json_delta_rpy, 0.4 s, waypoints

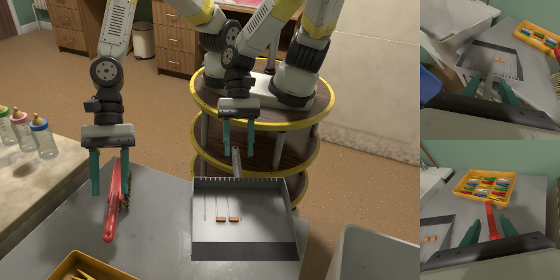R 782 -134 962, 61 36 -71, 51 -86 0, 50. L 511 76 946, 64 30 -71, 42 -91 0, 51. Camera 1152 246 1475, -74 -30 -60, -40 92 4

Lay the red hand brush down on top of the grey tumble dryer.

{"right": {"position": {"x": -31.8, "y": -18.9, "z": 46.1}, "rotation": {"roll": 0.0, "pitch": 0.6, "yaw": -0.4}, "grip": 1.00}, "left": {"position": {"x": -14.1, "y": -7.2, "z": 57.5}, "rotation": {"roll": -0.2, "pitch": 0.0, "yaw": -0.3}, "grip": 1.00}}
